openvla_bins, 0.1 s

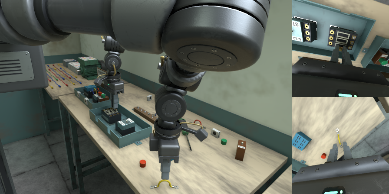R 53 207 543, -2 93 36, 1 36 -93, 18. L -148 38 923, -2 93 37, -59 -31 75, 11. Camera 1272, 2 -93 -36

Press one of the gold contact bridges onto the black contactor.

128 128 128 128 128 128 42 128 130 129 128 128 128 0
